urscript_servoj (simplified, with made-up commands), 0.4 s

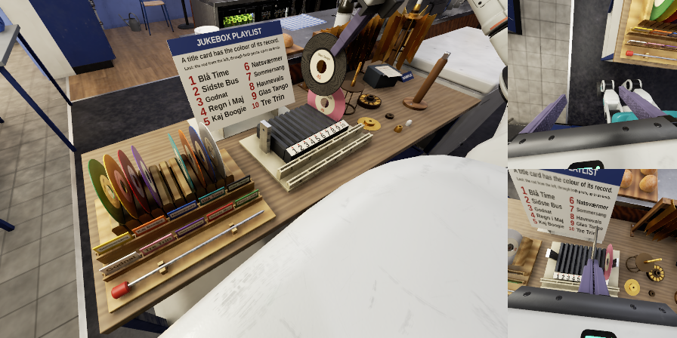R joints 109 89 -77 81 87 -93 -3, 446 -622 1098, 47 -4 -88, -10 -99 -1, 1. L joints 123 73 -87 134 -58 107 -107, 270 280 1062, 0 0 -100, 12 -99 0, 128. Torso joints 337. Base. Head -41 49. Camera 129 -51 1303, 50 -43 -75, -65 -76 0
right: servoj([1.8975, 1.5472, -1.3513, 1.4099, 1.5165, -1.6230, -0.0447])
right: rq_move(254)
left: servoj([2.1530, 1.2766, -1.5221, 2.3410, -1.0095, 1.8720, -1.8674])
left: rq_move(0)
set_torso([0.337])
set_base([0.000, 0.000, 0.0000])
set_head([-0.7095, 0.8484])

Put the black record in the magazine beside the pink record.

right: servoj([1.8208, 1.5485, -1.3780, 1.2442, 1.5378, -1.5071, -0.2096])
right: rq_move(255)
set_base([0.000, 0.000, -0.0003])
set_head([-0.7089, 0.8463])
